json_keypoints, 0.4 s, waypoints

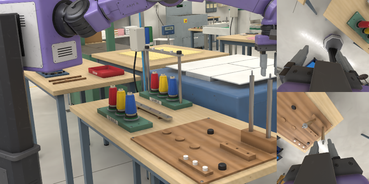R 410 -738 277, -1 0 -100, 52 -85 -1, 33. L 360 330 364, 0 0 -100, 0 -100 0, 94. Base. Camera -784 -1088 534, 77 58 -25, 59 -81 -6
{"right": {"points": [411.0, -738.9, 396.6, 396.5, -715.9, 276.8, 423.8, -760.9, 276.4]}, "left": {"points": [360.2, 329.8, 483.6, 360.3, 272.8, 363.6, 360.3, 386.8, 363.6]}, "base": [0.0, 0.0, 0.000]}

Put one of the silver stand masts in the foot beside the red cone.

{"right": {"points": [410.2, -739.1, 326.5, 396.0, -716.1, 206.7, 423.2, -761.0, 206.4]}, "left": {"points": [360.2, 329.7, 483.6, 360.3, 272.7, 363.6, 360.3, 386.7, 363.6]}, "base": [-0.2, 0.0, 0.000]}
